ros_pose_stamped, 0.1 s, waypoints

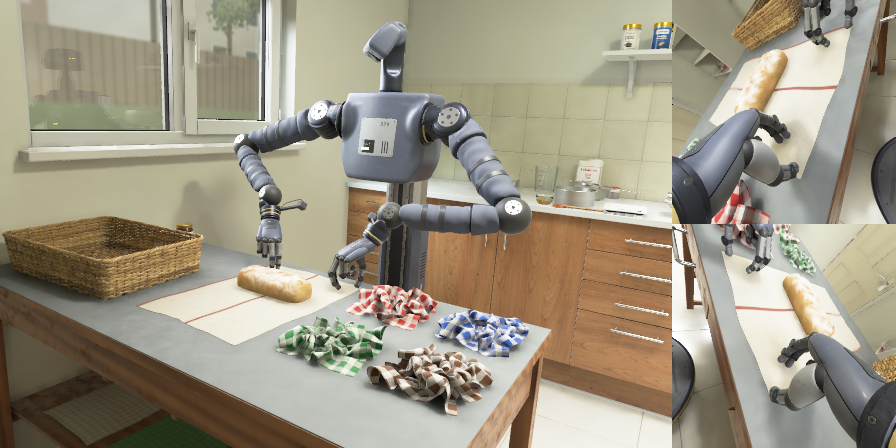R 347 -205 15, 1 1 -100, 75 67 2, 39, tips 15 20 124, 24 74 125, 6 74 125, -10 40 66, -21 39 59. L 359 70 16, 1 -1 -100, -74 68 -2, 39, tips 15 -20 124, 24 -74 125, 6 -74 126, -10 -40 66, -21 -39 60. Base. Camera 1492 786 463, -81 -55 -21, -56 82 4
right_pose: {position: {x: 0.3471, y: -0.2052, z: 0.0153}, orientation: {x: 0.408, y: 0.913, z: 0.010, w: 0.003}}
right_gripper: {position: 0.0395}
right_thumb: {thumb_x: 0.0150, thumb_y: 0.0197, thumb_z: 0.1241}
right_index: {index_x: 0.0236, index_y: 0.0740, index_z: 0.1253}
right_middle: {middle_x: 0.0062, middle_y: 0.0743, middle_z: 0.1253}
right_ring: {ring_x: -0.0097, ring_y: 0.0401, ring_z: 0.0662}
right_little: {little_x: -0.0213, little_y: 0.0388, little_z: 0.0595}
left_pose: {position: {x: 0.3586, y: 0.0699, z: 0.0156}, orientation: {x: -0.402, y: 0.916, z: -0.008, w: 0.005}}
left_gripper: {position: 0.0394}
left_thumb: {thumb_x: 0.0154, thumb_y: -0.0199, thumb_z: 0.1243}
left_index: {index_x: 0.0237, index_y: -0.0740, index_z: 0.1255}
left_middle: {middle_x: 0.0061, middle_y: -0.0745, middle_z: 0.1257}
left_ring: {ring_x: -0.0095, ring_y: -0.0400, ring_z: 0.0659}
left_little: {little_x: -0.0214, little_y: -0.0389, little_z: 0.0597}
base: {forward: 0.0000, left: 0.0000, turn_left: 0.000}

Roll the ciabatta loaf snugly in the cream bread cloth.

right_pose: {position: {x: 0.3467, y: -0.2054, z: 0.0119}, orientation: {x: 0.409, y: 0.913, z: 0.008, w: 0.003}}
right_gripper: {position: 0.0406}
right_thumb: {thumb_x: 0.0152, thumb_y: 0.0186, thumb_z: 0.1246}
right_index: {index_x: 0.0235, index_y: 0.0732, index_z: 0.1251}
right_middle: {middle_x: 0.0060, middle_y: 0.0736, middle_z: 0.1251}
right_ring: {ring_x: -0.0099, ring_y: 0.0401, ring_z: 0.0659}
right_little: {little_x: -0.0211, little_y: 0.0388, little_z: 0.0595}
left_pose: {position: {x: 0.3576, y: 0.0698, z: 0.0110}, orientation: {x: -0.403, y: 0.915, z: -0.006, w: 0.004}}
left_gripper: {position: 0.0412}
left_thumb: {thumb_x: 0.0164, thumb_y: -0.0169, thumb_z: 0.1242}
left_index: {index_x: 0.0238, index_y: -0.0744, index_z: 0.1253}
left_middle: {middle_x: 0.0060, middle_y: -0.0746, middle_z: 0.1256}
left_ring: {ring_x: -0.0095, ring_y: -0.0400, ring_z: 0.0660}
left_little: {little_x: -0.0212, little_y: -0.0390, little_z: 0.0600}
